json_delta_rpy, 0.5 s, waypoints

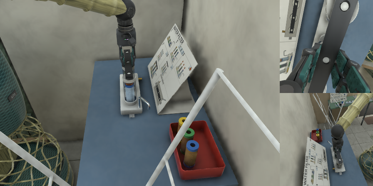R 718 156 204, 0 1 -100, -98 -19 0, 32. Camera 870 -713 721, -9 77 -63, 100 9 -3

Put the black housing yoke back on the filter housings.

{"arm": {"position": {"x": 0.5, "y": -0.2, "z": -9.8}, "rotation": {"roll": 0.1, "pitch": -0.1, "yaw": 0.0}, "grip": 0.18}}
